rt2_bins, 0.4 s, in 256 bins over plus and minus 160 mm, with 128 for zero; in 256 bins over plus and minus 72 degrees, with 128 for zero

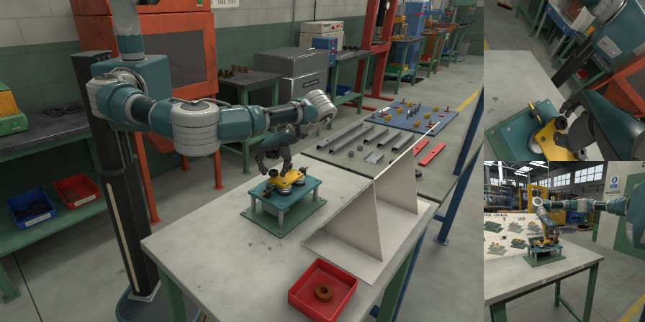R 505 -114 141, -1 2 -100, -99 16 1, 36, tips 15 21 125, 24 72 125, 7 73 125, -9 40 66, -21 39 59. Base. Camera 584 -860 566, -20 86 -46, 98 21 -3

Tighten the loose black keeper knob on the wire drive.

0 128 128 128 128 128 205 158 128 128 128 128 128 128 128 128 128 128 128 128 128 128 128 128 128 128
